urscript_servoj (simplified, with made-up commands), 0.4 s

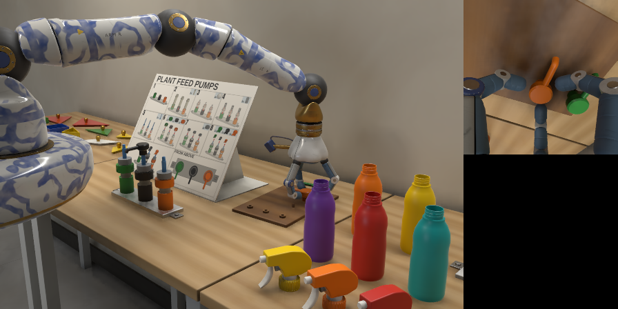R joints 14 79 -29 46 34 62 -37, 631 -266 21, 1 1 -100, 100 -3 0, 42, tips 0 -29 133, 25 15 133, -25 15 132. Torso joints 584. Base. Camera -273 -954 435, 67 70 -27, 72 -69 -1
servoj([0.2495, 1.3722, -0.5129, 0.8027, 0.5932, 1.0762, -0.6380])
rq_move(180)
set_thumb([0.000, -0.029, 0.133])
set_index([0.025, 0.015, 0.133])
set_middle([-0.025, 0.015, 0.132])
set_torso([0.584])
set_base([0.000, 0.000, 0.0000])

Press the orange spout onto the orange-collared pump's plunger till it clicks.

rq_move(203)
set_thumb([0.000, -0.023, 0.133])
set_index([0.018, 0.011, 0.133])
set_middle([-0.019, 0.011, 0.133])
set_base([0.000, 0.000, -0.0001])
